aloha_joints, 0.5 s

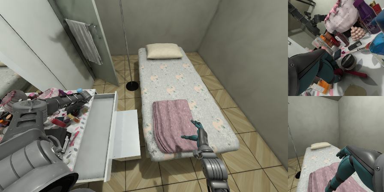R joints 11 29 -33 113 21 -40 54, 537 -44 957, 22 64 -73, 96 -2 28, 96, tips 15 -12 123, 21 106 124, 4 106 125, -13 107 122. L joints -13 74 -26 63 -122 94 -44, 115 755 786, -35 -3 -94, 85 -44 -30, 19, tips 15 -28 125, 21 -61 126, 4 -63 126, -12 -63 122. Torso joints 407. Base. Camera 216 47 1562, 45 38 -81, 64 -77 0
[-0.231, 1.287, -0.446, 1.094, -2.125, 1.637, -0.760, 0.20, 0.015, -0.028, 0.125, 0.021, -0.061, 0.126, 0.004, -0.063, 0.126, -0.012, -0.063, 0.122, 0.195, 0.511, -0.577, 1.979, 0.375, -0.693, 0.942, 1.00, 0.015, -0.012, 0.123, 0.021, 0.106, 0.124, 0.004, 0.106, 0.125, -0.013, 0.107, 0.122, 0.407, 0.000, 0.000, 0.000]

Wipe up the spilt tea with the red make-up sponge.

[-0.234, 1.291, -0.444, 1.100, -2.121, 1.639, -0.757, 0.00, 0.015, -0.033, 0.124, 0.021, -0.047, 0.125, 0.004, -0.052, 0.125, -0.012, -0.053, 0.122, 0.195, 0.511, -0.577, 1.979, 0.375, -0.693, 0.941, 1.00, 0.015, -0.012, 0.123, 0.021, 0.106, 0.124, 0.004, 0.106, 0.125, -0.013, 0.107, 0.122, 0.407, 0.000, 0.000, 0.000]
